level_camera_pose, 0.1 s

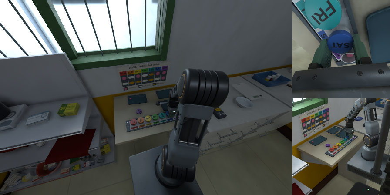R 179 610 421, 0 100 0, -4 0 100, 45. Base. Camera 649, 0 72 69, 100 0 0
R545653355500600500496500600045 B500500500

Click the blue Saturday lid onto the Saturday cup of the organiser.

R545653355500600500496500600060
